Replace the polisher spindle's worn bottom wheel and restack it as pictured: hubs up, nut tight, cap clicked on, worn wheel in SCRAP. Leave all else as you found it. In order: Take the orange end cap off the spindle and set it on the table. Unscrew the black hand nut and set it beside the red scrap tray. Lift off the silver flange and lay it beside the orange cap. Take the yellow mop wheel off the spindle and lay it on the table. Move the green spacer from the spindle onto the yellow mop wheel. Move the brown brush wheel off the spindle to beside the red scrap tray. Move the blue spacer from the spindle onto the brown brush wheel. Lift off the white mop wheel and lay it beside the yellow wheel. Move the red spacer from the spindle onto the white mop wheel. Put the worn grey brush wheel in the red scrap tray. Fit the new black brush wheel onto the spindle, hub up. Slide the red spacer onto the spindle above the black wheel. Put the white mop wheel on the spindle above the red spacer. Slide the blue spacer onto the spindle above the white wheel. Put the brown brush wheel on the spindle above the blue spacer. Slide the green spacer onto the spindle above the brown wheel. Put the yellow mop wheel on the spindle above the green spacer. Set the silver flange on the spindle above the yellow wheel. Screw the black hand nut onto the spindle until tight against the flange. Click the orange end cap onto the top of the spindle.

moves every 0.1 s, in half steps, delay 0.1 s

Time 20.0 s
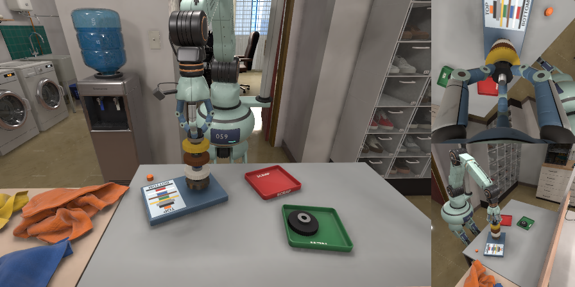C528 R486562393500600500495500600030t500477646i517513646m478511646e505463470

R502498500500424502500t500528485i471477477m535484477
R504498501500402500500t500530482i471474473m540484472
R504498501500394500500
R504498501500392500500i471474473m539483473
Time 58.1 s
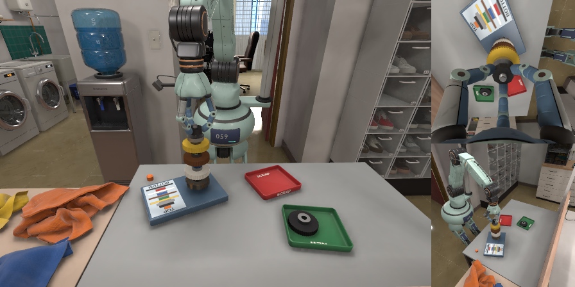C528 R486560393500600500544500590031t500476646i519512646m479513646e505462471

hold
hold
R500496502
R500492502
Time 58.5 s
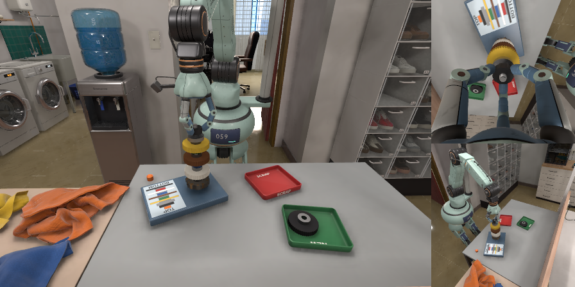C528 R486560393500600500539500592031t500476646i519512646m479512646e505462471

hold
hold
R500498500i477490487
hold
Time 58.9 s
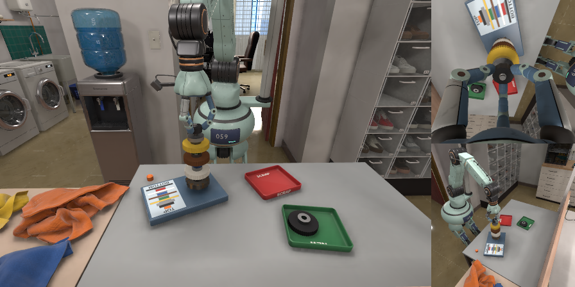C528 R486559393500600500539500592031t500476646i519512646m479512646e505462471

R500496500
R500482500
R502464502
R503450506500502500500
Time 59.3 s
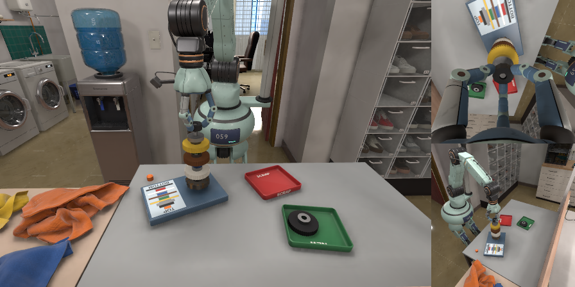C528 R486555393500600500539500592031t500476646i519512646m479512646e506461472

R508448511500506500500
R515466522500512500500
R523494533500520500500
R530518540500528500500
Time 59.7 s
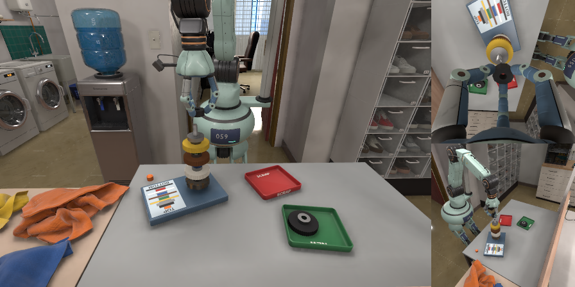C528 R488548397500600500545500589031t500476646i519512646m479512646e507458477

R534530542500534500500
R531540536502536500500m523489487
R529550532502536500500
R526558529500536500500
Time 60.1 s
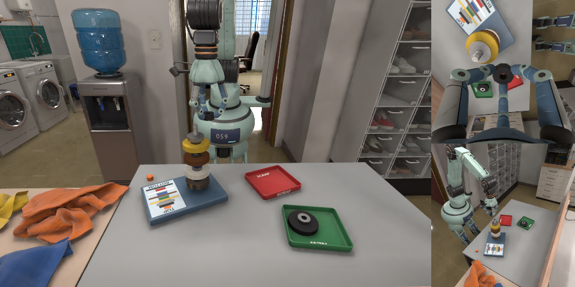C528 R495555405500600500566500575031t500477646i519512646m479513646e509456483

R526562527500534500500m524487487
R525566523500534500500
R525568519500536498500
R523570517500536498500
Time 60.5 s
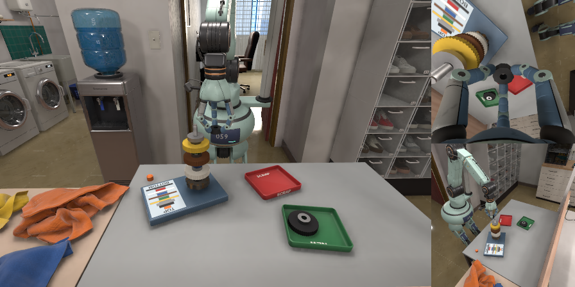C528 R502571411500600500585500552031t500477646i519513646m479513646e511456481

R523574517500536500500
R523574519500536500500
R523574517500536500500
R521574517500536500500
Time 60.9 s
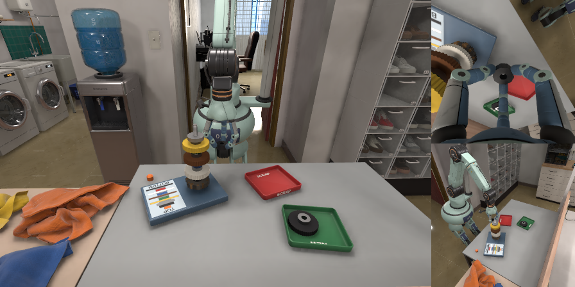C528 R507587415500600500596500527031t500477646i519513646m479513646e511460473

R523572517500534500500
R523574517500534500500
R520574515500534498500
R516572512500526498500
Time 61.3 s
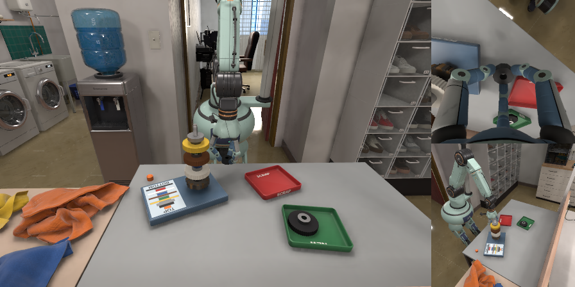C528 R511604419500600500600500501031t500477646i519513646m479513646e513467463

R509562507500514500500
R503546504
R500528502i477490488m525488487
R500512500
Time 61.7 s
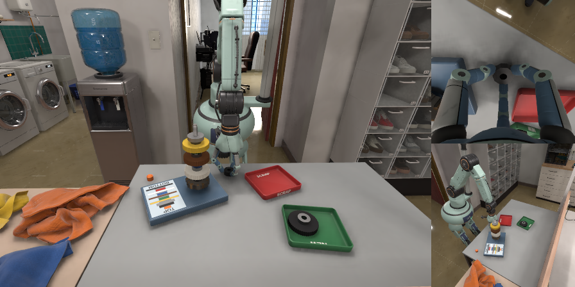C528 R513614419500600501600500494031t500477646i519513646m479513646e513472457

hold
Rm524488487
hold
Rt500513494i482492491m518491491
R500500500t500505499i494497498m507497498
Rt500499500i501500500m499500500
R500500500t500497500i502501500m498501500
R500496500t500495500i504502500m496502500
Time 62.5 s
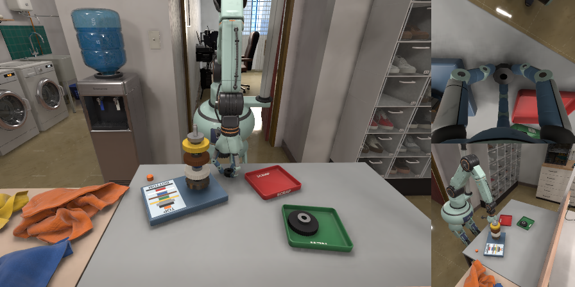C528 R513614419500600500600500494034t500475646i521513646m477514646e513473456

R500478498500502500500t500482500i516509500m485508500
R497456496500504500500t500483500i517509500m485508500
R494438487500514500500i512506500m490505500
R491428477500524500500t500496500i505502500
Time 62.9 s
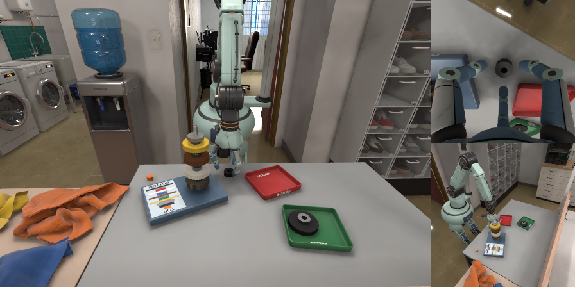C528 R512608419500600500600500492066t500459646i535521647m464521647e513470459

R488426469500532500500
R485426466500536500500
R485426466500536500500
R485426466500534500500
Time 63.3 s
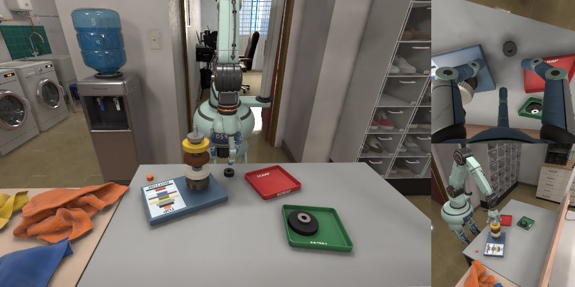C528 R509590411500600500593500464070t500457646i537522647m463522646e512462470

R485428466500534500500
R485428464500536500500
R487430465500536500500
R485432468500534500500
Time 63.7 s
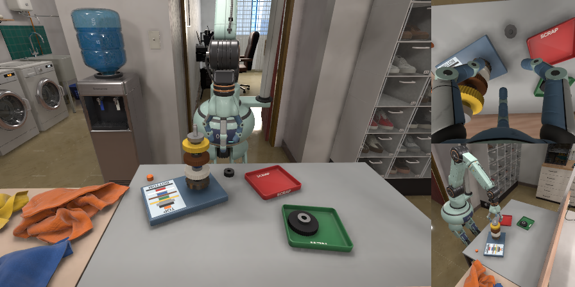C528 R506576404500600500583500444070t500456646i537522647m463522646e511460473

R481432468500534500500
R477434469500534500500
R474440471500534500500
R470446476500536500500
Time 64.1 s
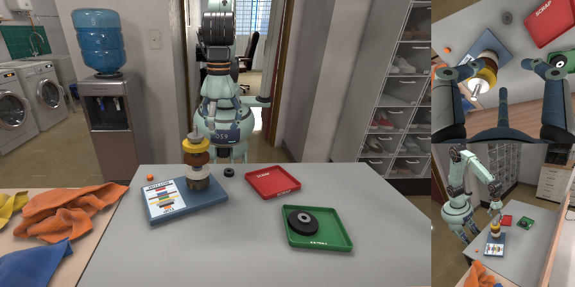C528 R502561398500600500565500424070t500456646i537522647m463522646e511459475

R463454479500536500500
R457460484500534500500
R452474489500532500500
R453486494500528500500
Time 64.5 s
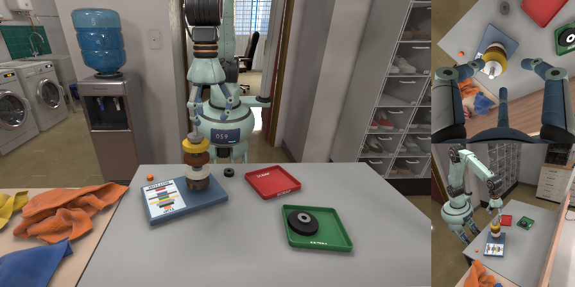C528 R493551394500600500543500410070t500456646i537522647m463522646e508459475

R464510499500518500500
R476532499500510500500
R490544499
R498540500500502500500
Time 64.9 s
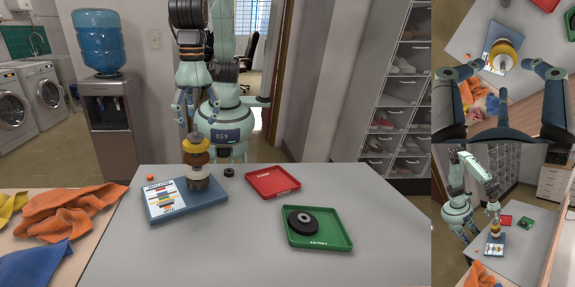C528 R486555393500600500531500405070t500457646i537522647m463522646e506461473

R500526502
hold
hold
hold
R500514500t500505500i496497500m504497500
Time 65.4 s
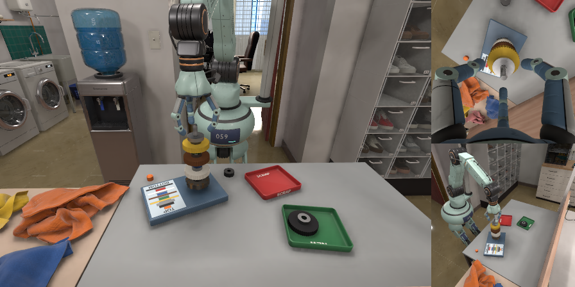C528 R486559393500600500530500405070t500456646i537522647m463522646e505462471

R500526498
R500530498t500505500i496497500m504497500
R500524500t500505500i496497500m504498500
R500514500t500505500i496497500m504498500
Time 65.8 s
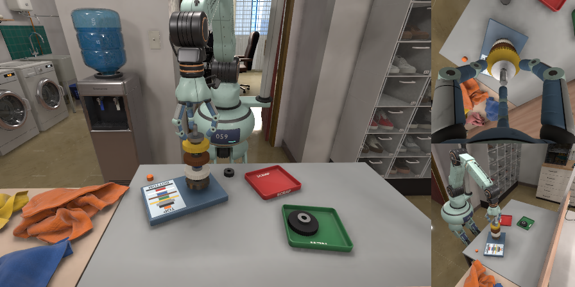C528 R486564393500600500531500405061t500462646i533519647m467519647e505463469

Rt500504500i495498500m504498500
Rt500504500i495498500m504498500
Rt500504500i495498500m504498500
Rt500504500i496497500m504498500
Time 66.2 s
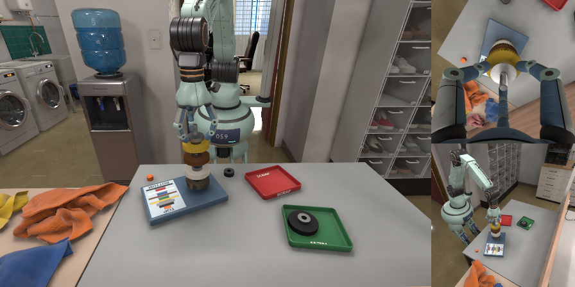C528 R486565393500600500531500405051t500467646i529517647m471517647e505463469

Rt500504500i496497500m504498500
Rt500504500i500499500m504498500
Rt500502499i496498498m503498499
Rt500508497i487493495m511493496
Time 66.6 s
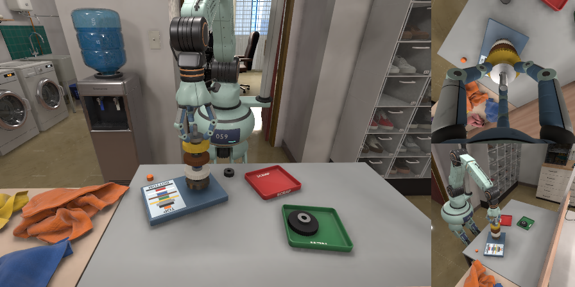C528 R486565393500600500531500405044t500471647i526515647m474515647e505463469

Rt500514494i480488491m518489491
R500490500t500516494i479488490m520488490
R500478500
R500456500m519489491
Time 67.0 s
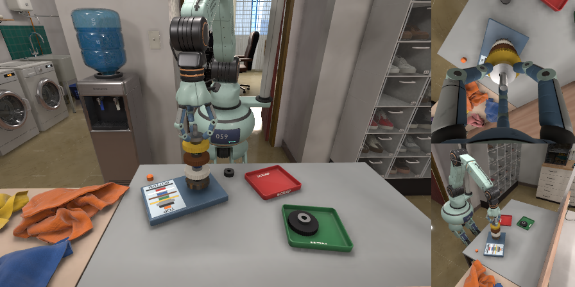C528 R486565393500600500531500405041t500471646i525514646m476514646e505463469

R500438502
R497434506
R489446512500502500500
R472478530500506500500
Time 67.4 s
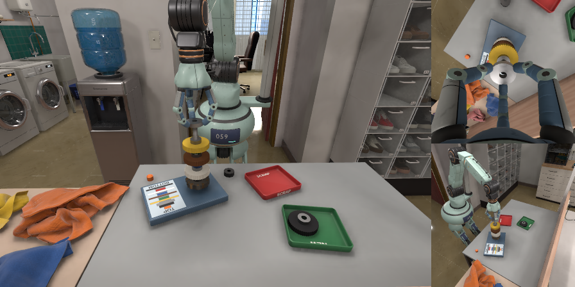C528 R486553394500600500531500405040t500472646i524514646m476514646e506460473

R456514549500512500500
R447544558500516500500
R448564560500518500500
R453582555502518500500
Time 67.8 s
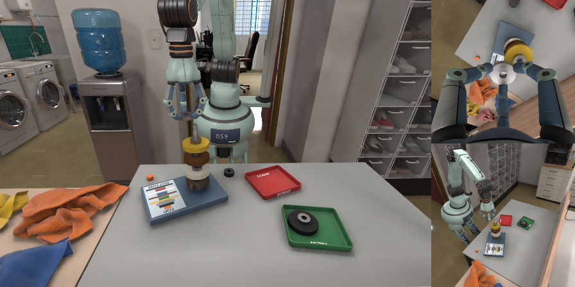C528 R478554403500600499523499403040t500472646i524514646m476514646e504458479

R458592548502518502500
R465596539500516502500
R468600535500516500500
R472602530500516500500
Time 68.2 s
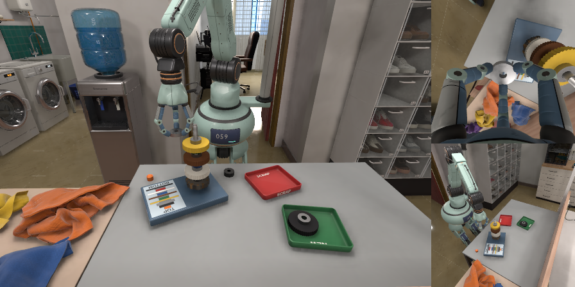C528 R469574414500600500510500401040t500472646i524514646m476514646e500459476

R476604528500516502500
R476604528500518502500
R478600527500516500500
R483594521500512500500
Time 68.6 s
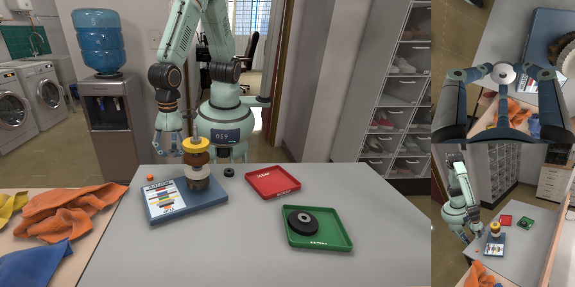C528 R463596420500600500497500400040t500472646i524514646m476514646e493467467

R488578512
R495554505500502500500
R500532502
R502514500
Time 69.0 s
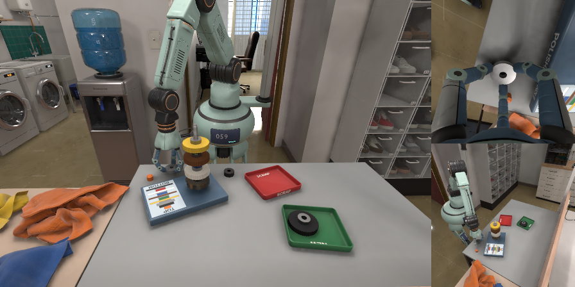C528 R460613423500600500492500400040t500472646i524514646m476514646e486476459

hold
R500500500
hold
Rt500512496i484492494m514491494
Rt500504499i495497499m505497499
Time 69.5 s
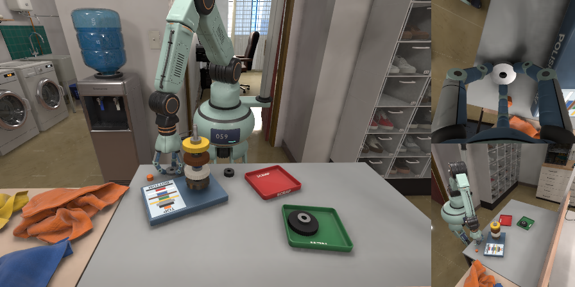C528 R460615423500600500492500400040t500472646i524514646m476514646e486477458

R500498500t500499500i501500500m499501500
Rt500497500i503501500m498502500
R500494500t500495500i504502500m496502500
R502474500t500483500i515509500m485508500
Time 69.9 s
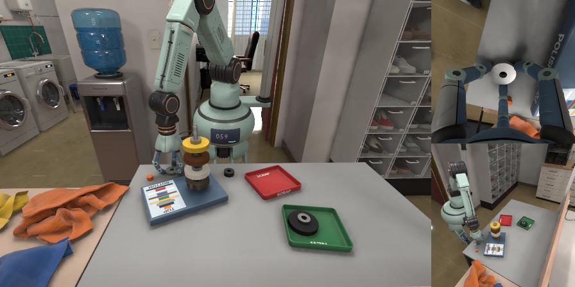C528 R460615423500600500492500400046t500469646i527515647m474516646e486476458

R510452501498502500500t500473500i523514500m476513500
R535434507t500477500i521513500m479512500
R558422512500504500500
R570420510502506500500
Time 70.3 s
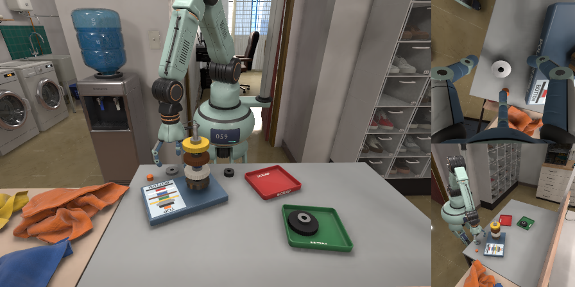C528 R467601424500600499490499401100t500441647i550529647m450529647e494466467

R573418504
R568414493500504500500t500499500m499501500
R560410480500506500500
R547410463502506498500
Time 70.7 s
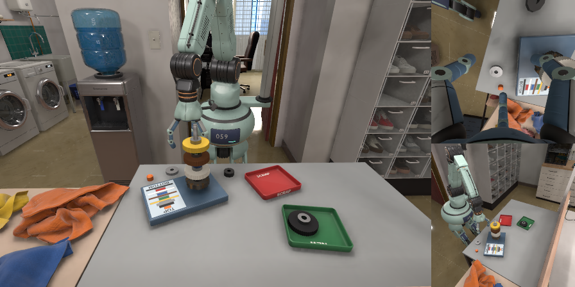C528 R482582423499600499486499401104t500440647i552530647m448530647e505457480

R535412449502506498500
R523414434500506498500
R512420426500504498500
R501426419500504498500
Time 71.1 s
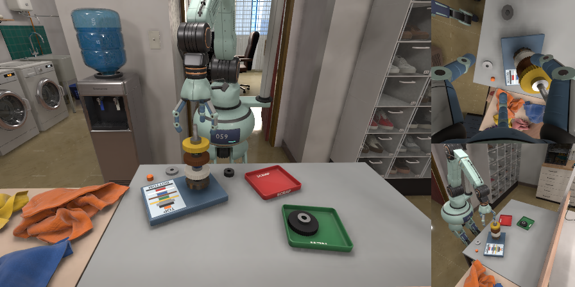C528 R487565412500600500482499402104t500440647i552530647m448530647e507456483

R495432418500504500500
R495450432500504500500
R497474450
R498514468500502500500
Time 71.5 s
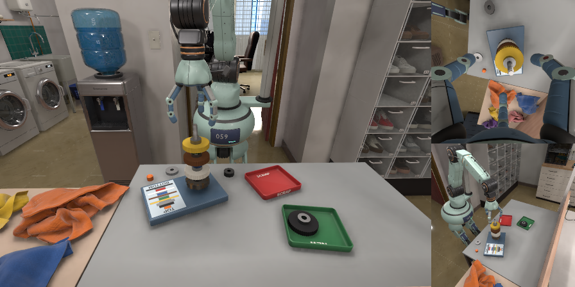C528 R486553396500600500479500402104t500440647i552530647m448530647e506459476

R498550486
R499560496
R500550500
R500530500
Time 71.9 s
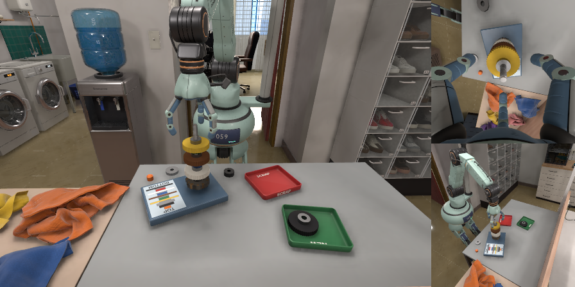C528 R486562393500600500478500402104t500440647i552530647m448530647e505462470

hold
hold
hold
R500514500t500506500i496498500m504497500
R500530500
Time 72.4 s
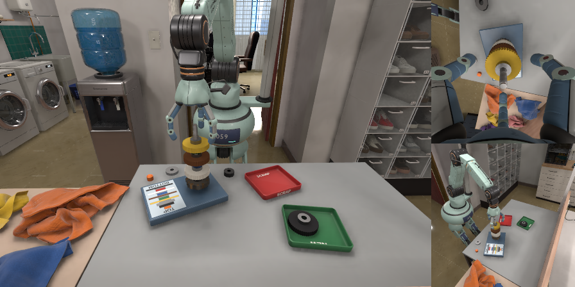C528 R486564393500600500479500402104t500440647i552530647m448530647e505463469

R500534500i496497500m504497500
R500528500i496497500m504498500
R500516500t500501500i496497500m504498500
R500506500t500497500i496498500m504498500
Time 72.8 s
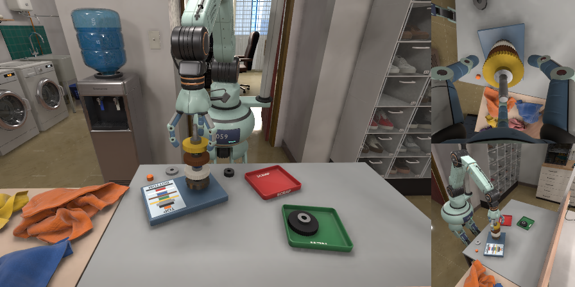C528 R486571393500600500479500402093t500445647i547527647m453527647e504465467

Ri496498500m504498500
Rt500497500i496498500m504498500
Ri496498500m504498500
Ri496497500m504498500
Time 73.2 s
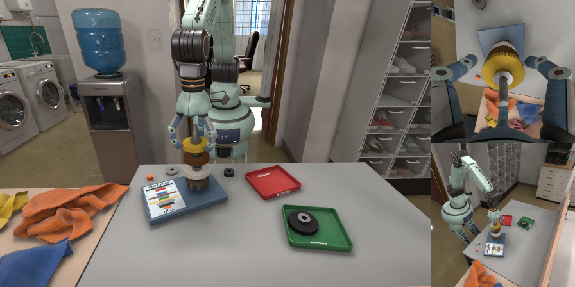C528 R486571393500600500479500402088t500443647i543525647m457524647e504465466

Ri496497500m504498500
Ri496497500m504497500
Ri495498500m504497500
Rt500504500i497499499m503499499
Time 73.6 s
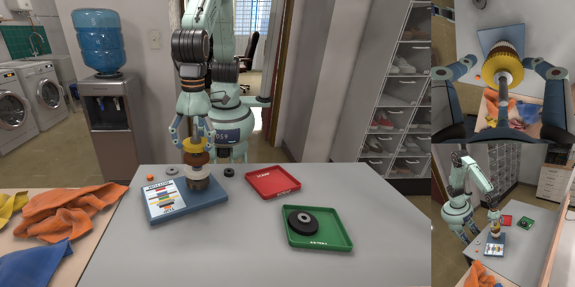C528 R486571393500600500479500402082t500442647i539522647m461522647e504465466

R500492500t500511500i489494498m511494498
R500482500t500518499i480489495m520489495
R500476502t500520497i473485491m526485491
R501472504
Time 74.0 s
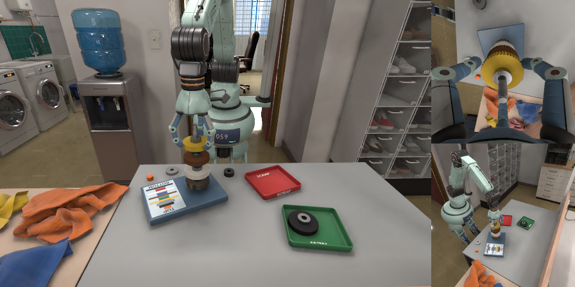C528 R486570393500600500479500402072t500453646i537520647m463520646e504465467

R501458504
R500442502t500512498
R500424502
R500416498
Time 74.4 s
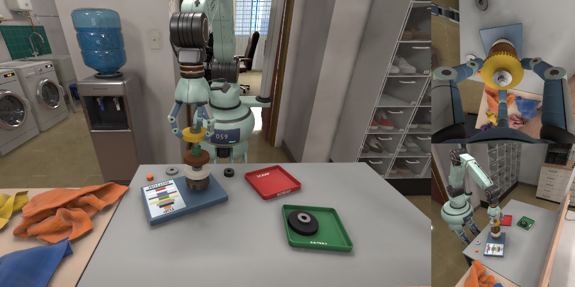C528 R486561393500600500479500402070t500455646i537520647m464520646e505462470

R499438478
R497470452
R497500424t500514498i475489492m525489492
R497524408
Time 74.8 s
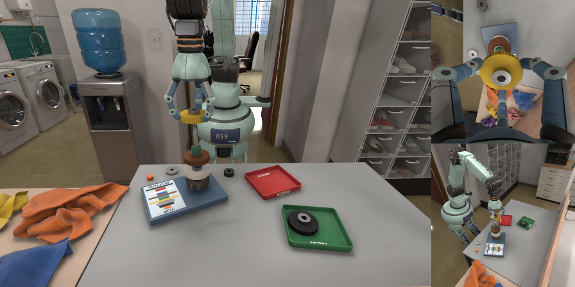C528 R486548388500600500479500402070t500453646i537519646m463519646e505463470

R499550409
R503568419
R505584433
R506594445
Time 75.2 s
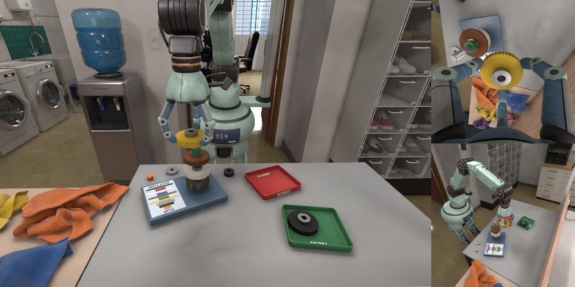C528 R486560367500600501479501402070t500454646i537519646m464519646e502481449

R510598456
R511602464
R510604470
R510604470
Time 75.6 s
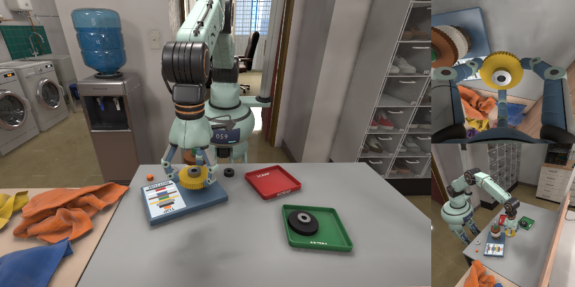C528 R488579359500600501479501402070t500454646i537519646m464519646e502492441

R510604468i474490492
R510602470
R507590481
R505576489
